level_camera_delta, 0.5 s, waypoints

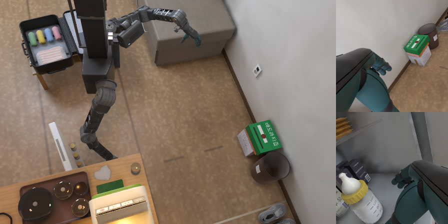R -175 2204 354, 34 58 -74, -91 0 -41, 94, tips 15 -8 124, 21 101 125, 4 102 125, -12 102 122. L 352 1555 1241, 5 100 -8, -97 6 24, 96, tips 15 12 123, 21 -106 124, 4 -106 125, -13 -107 122. Base. Camera 2274, 12 90 41, 99 -13 0

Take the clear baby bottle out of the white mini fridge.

R514520446500500500486t500507501i500495501m500494500r500493500 L500500500 B500500500
